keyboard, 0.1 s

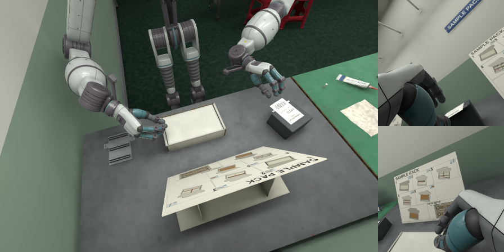R -150 550 328, 78 58 23, 28 1 -96, 2, tips 21 47 153, 30 69 155, 6 70 155. L 316 586 487, 46 53 -71, -29 84 45, 30, tips 22 -33 153, 30 -83 155, 6 -83 154. Base. Camera 1489, -7 86 50, 100 8 0

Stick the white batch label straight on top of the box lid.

L> d5 f6 s7 k1 l1
